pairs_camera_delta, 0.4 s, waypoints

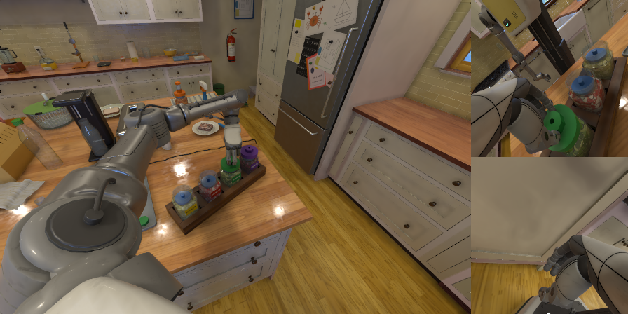R 220 1073 477, 0 76 65, -23 63 -74, 30, tips 15 28 134, 25 74 135, 6 74 135, -11 74 131. L -21 8 791, 0 77 64, -16 -63 76, 30, tips 15 -27 134, 26 -74 135, 6 -72 134, -11 -47 60. Base. Head 35 40. Camera 1600, 0 -76 -65

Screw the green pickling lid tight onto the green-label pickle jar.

R: position x=+0 y=+0 z=+0 grip=-1 thumb thumb_x=+0 thumb_y=+0 thumb_z=+0 index index_x=+0 index_y=+0 index_z=+0 | L: position x=+1 y=-1 z=+0 rotation rx=+0.4 ry=+5.4 rz=+5.2 grip=-15 thumb thumb_x=+2 thumb_y=-37 thumb_z=-14 index index_x=-4 index_y=+23 index_z=-7 middle middle_x=+0 middle_y=+16 middle_z=-7 ring ring_x=+0 ring_y=+0 ring_z=+0 | base forward=+0 left=+0 turn_left=+0.0
